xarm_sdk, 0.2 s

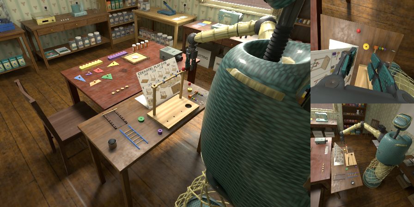R 745 -611 231, -1 -1 -100, -100 7 1, 43. Base. Camera -87 604 977, 56 -55 -62, -70 -72 0
arm.set_servo_cartesian([745.5, -610.7, 231.2, 179.6, -0.7, -94.2])
arm.set_gripper_position(326)
base.move(0.0, 0.0, 0.0)

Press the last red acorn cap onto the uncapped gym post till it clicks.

arm.set_servo_cartesian([761.1, -643.1, 187.4, 179.2, -1.0, -94.7])
